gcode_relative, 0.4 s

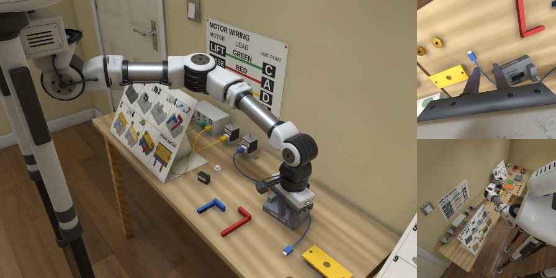R 572 -532 85, 1 1 -100, 16 99 1, 30. Base. Camera 10 -909 766, 52 65 -55, 78 -62 0

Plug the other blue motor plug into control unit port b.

G91 G1 X-14.3 Y-32.0 Z-35.1 A0.0 B-0.3 C12.4 S29.8
